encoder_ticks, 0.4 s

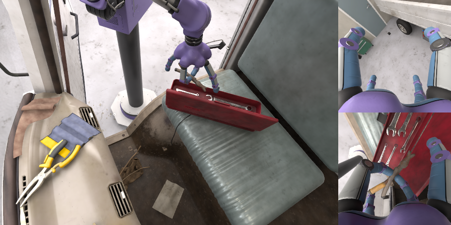R joints -8 147 109 -59 69 -82, 523 -415 184, 14 -4 -99, -23 -97 0, 11, tips 0 -19 163, 115 0 177, 1 12 163, -115 1 177. L joints 52 95 103 -147 114 -87, 472 685 491, 73 42 -54, 58 -80 15, 195, tips 0 110 179, 110 0 179, 0 -110 179, -110 0 179. Camera 580 -965 817, -11 49 -86, 93 35 8
1958,3722,3292,1375,2833,1112,11,0,-19,163,115,0,177,1,12,163,-115,1,177,2642,3134,3219,378,3348,1055,195,0,110,179,110,0,179,0,-110,179,-110,0,179

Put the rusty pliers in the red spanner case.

1844,3710,3271,1470,2767,946,0,0,-10,156,115,0,177,1,-1,152,-115,0,177,2646,3130,3219,372,3353,1050,195,0,110,179,110,0,179,0,-110,179,-110,0,179
